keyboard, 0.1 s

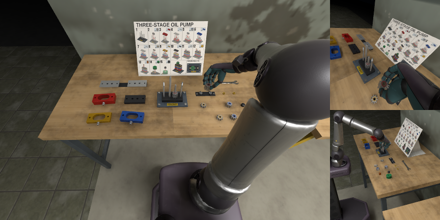R 208 447 458, -29 94 -18, -53 0 85, 21, tips 15 30 123, 21 66 125, 4 66 125, -12 61 122, -28 63 110. Camera 594, 0 82 57, 100 0 0

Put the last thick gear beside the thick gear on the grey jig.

> a17 r14 w3 x15
